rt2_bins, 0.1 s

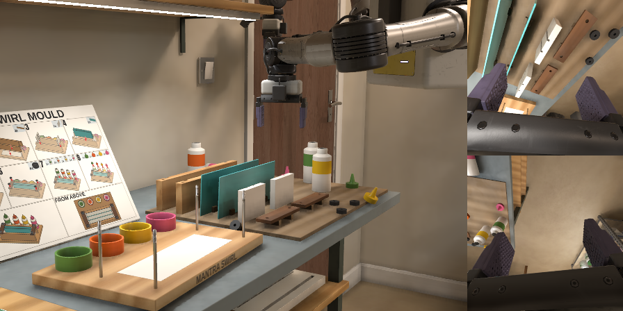R 250 -500 396, 0 0 -100, -49 -87 0, 94. L 423 46 220, 0 0 -100, -86 50 0, 94. Base. Camera 978 1489 388, -28 -95 -16, -96 29 0

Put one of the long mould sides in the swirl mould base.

0 128 128 128 128 128 128 0 128 128 128 128 128 128 0 141 141 117
